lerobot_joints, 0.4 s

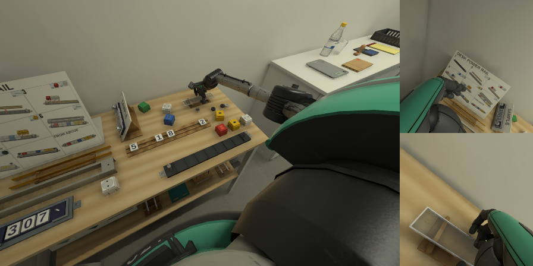R joints 53 47 -56 55 57 -40 15, 634 -431 18, 4 -1 -100, 99 -13 4, 32, tips 16 15 108, 16 79 108, 6 44 74, -10 40 66, -21 39 59. L joints 73 112 -37 123 116 -62 81, 382 328 486, 34 -75 -57, -79 -55 25, 96, tips 15 12 123, 21 -106 124, 4 -106 125, -13 -107 122, -28 -104 102. Torso joints 338. Base. Head -34 49. Camera 82 -44 539, 51 -37 -78, -57 -82 2
{"right_j1.pos": 53.2, "right_j2.pos": 46.8, "right_j3.pos": -55.6, "right_j4.pos": 54.9, "right_j5.pos": 56.7, "right_j6.pos": -40.0, "right_j7.pos": 15.1, "right_grip.pos": 33, "right_thumb_x.pos": 15.7, "right_thumb_y.pos": 14.7, "right_thumb_z.pos": 108.5, "right_index_x.pos": 15.7, "right_index_y.pos": 78.8, "right_index_z.pos": 108.5, "right_middle_x.pos": 6.3, "right_middle_y.pos": 43.9, "right_middle_z.pos": 73.8, "right_ring_x.pos": -10.1, "right_ring_y.pos": 40.3, "right_ring_z.pos": 65.9, "right_little_x.pos": -21.1, "right_little_y.pos": 38.7, "right_little_z.pos": 59.4, "left_j1.pos": 73.4, "left_j2.pos": 112.0, "left_j3.pos": -36.8, "left_j4.pos": 122.9, "left_j5.pos": 116.4, "left_j6.pos": -62.2, "left_j7.pos": 80.7, "left_grip.pos": 100, "left_thumb_x.pos": 15.0, "left_thumb_y.pos": 12.0, "left_thumb_z.pos": 123.1, "left_index_x.pos": 21.1, "left_index_y.pos": -105.6, "left_index_z.pos": 124.2, "left_middle_x.pos": 4.0, "left_middle_y.pos": -106.2, "left_middle_z.pos": 125.3, "left_ring_x.pos": -12.6, "left_ring_y.pos": -106.9, "left_ring_z.pos": 121.5, "left_little_x.pos": -28.1, "left_little_y.pos": -104.4, "left_little_z.pos": 102.2, "t1.pos": 337.6, "forward.pos": 0.0, "left.pos": 0.0, "turn_left.pos": 0.0, "pan.pos": -34.5, "tilt.pos": 48.9}

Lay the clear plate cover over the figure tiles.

{"right_j1.pos": 52.8, "right_j2.pos": 46.0, "right_j3.pos": -55.6, "right_j4.pos": 53.5, "right_j5.pos": 56.7, "right_j6.pos": -38.8, "right_j7.pos": 14.6, "right_grip.pos": 33, "right_thumb_x.pos": 15.3, "right_thumb_y.pos": 14.7, "right_thumb_z.pos": 107.7, "right_index_x.pos": 15.5, "right_index_y.pos": 78.9, "right_index_z.pos": 108.5, "right_middle_x.pos": 6.4, "right_middle_y.pos": 44.1, "right_middle_z.pos": 73.6, "right_ring_x.pos": -10.3, "right_ring_y.pos": 41.0, "right_ring_z.pos": 65.5, "right_little_x.pos": -20.8, "right_little_y.pos": 38.7, "right_little_z.pos": 59.4, "left_j1.pos": 73.4, "left_j2.pos": 112.0, "left_j3.pos": -36.8, "left_j4.pos": 122.9, "left_j5.pos": 116.4, "left_j6.pos": -62.2, "left_j7.pos": 80.7, "left_grip.pos": 100, "left_thumb_x.pos": 15.0, "left_thumb_y.pos": 12.0, "left_thumb_z.pos": 123.1, "left_index_x.pos": 21.1, "left_index_y.pos": -105.6, "left_index_z.pos": 124.2, "left_middle_x.pos": 4.0, "left_middle_y.pos": -106.2, "left_middle_z.pos": 125.3, "left_ring_x.pos": -12.6, "left_ring_y.pos": -106.9, "left_ring_z.pos": 121.5, "left_little_x.pos": -28.1, "left_little_y.pos": -104.4, "left_little_z.pos": 102.2, "t1.pos": 337.6, "forward.pos": 0.0, "left.pos": 0.0, "turn_left.pos": 0.0, "pan.pos": -34.4, "tilt.pos": 48.9}
